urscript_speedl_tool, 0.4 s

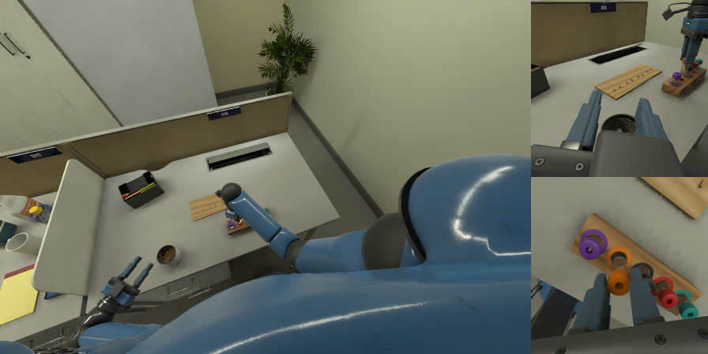R -124 808 329, 0 100 0, 41 0 91, 26. L -456 749 120, 39 11 92, 90 19 -40, 42. Base. Camera 922, 0 83 56, 100 0 0

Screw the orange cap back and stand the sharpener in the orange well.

speedl(in_tool([0.001, -0.003, 0.019, 0.00, 0.00, 0.00]), a=5) # right
rq_move(207) # right
speedl(in_tool([0.000, 0.000, 0.000, 0.00, 0.00, 0.00]), a=5) # left
rq_move(140) # left
set_base([0.000, 0.000, 0.000])
